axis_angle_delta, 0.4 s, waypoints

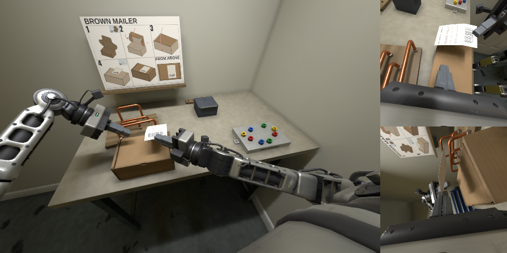R 424 -43 158, 76 65 -5, -7 0 -100, 0. L 515 62 141, -11 -70 -71, -99 16 0, 0. Base. Head -22 42. Camera 118 -31 471, 69 -28 -67, -37 -93 0

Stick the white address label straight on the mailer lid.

right position: -1.4 4.0 -1.9; rotation: 0.93 -0.37 0.00 0.5; gripper: 0.0
left gripper: 0.0
base: 0.0 0.0 0.0
head: 0.1 0.0
